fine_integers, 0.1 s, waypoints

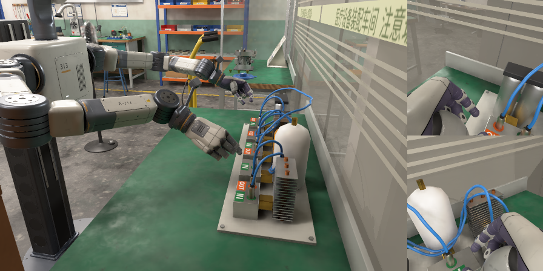R 723 -185 923, 54 46 -70, 71 -70 8, 13, tips 15 27 124, 15 67 125, 6 43 74, -10 40 66, -22 40 59. L 717 297 925, 53 -47 -70, -73 -68 -9, 13, tips 15 -27 124, 15 -67 125, 6 -44 75, -10 -40 66, -22 -39 60. Base. Camera 808 -936 1278, -20 90 -38, 98 22 0
72337,-18493,92319,-24812,-10874,-10834,1299,1501,2693,12421,1531,6677,12518,585,4307,7401,-973,4022,6600,-2187,3993,5858,71675,29713,92532,24619,-11243,10756,1325,1502,-2684,12448,1488,-6655,12506,584,-4362,7456,-1007,-4023,6599,-2160,-3920,5987,0,0,0

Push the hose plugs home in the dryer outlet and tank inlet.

67464,-20137,94674,-24748,-10918,-11008,1302,1498,2704,12421,1490,6712,12545,571,4308,7412,-978,4040,6497,-2133,3946,5908,66919,31242,94889,24597,-11258,10722,1328,1491,-2665,12432,1461,-6660,12501,567,-4366,7469,-1001,-3957,6443,-2143,-3895,5947,3,-15,4
